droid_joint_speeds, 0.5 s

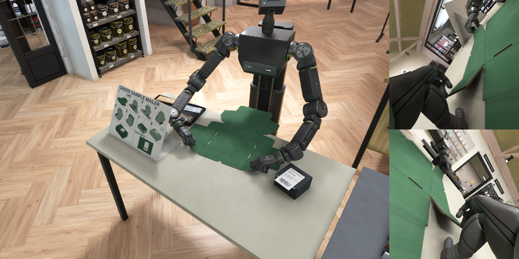R joints 35 29 -29 54 104 -59 -95, 604 -194 13, 29 36 -89, 28 85 44, 27, tips 13 12 91, 13 67 92, 5 36 63, -9 34 56, -18 33 50. L joints 32 30 -29 62 100 -48 -85, 612 188 14, 34 -31 -89, -41 80 -44, 26, tips 13 -12 91, 13 -66 91, 5 -37 62, -8 -34 56, -18 -33 50. Torso joints 752. Base. Camera 1547 428 1023, -67 -41 -62, -50 87 -5

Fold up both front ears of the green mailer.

[0.00, 0.00, 0.00, 0.01, 0.00, 0.01, 0.01, 0.67, 0.000, 0.000, -0.002, 0.000, 0.000, 0.000, 0.000, 0.000, 0.000, 0.000, 0.000, 0.000, 0.000, 0.000, 0.000, 0.00, 0.00, -0.01, 0.02, -0.01, 0.01, 0.02, 0.67, 0.000, 0.000, 0.000, 0.000, 0.000, 0.000, 0.000, 0.000, 0.000, 0.000, 0.000, 0.000, 0.000, 0.000, 0.000, 0.000, 0.000, 0.000, 0.000]
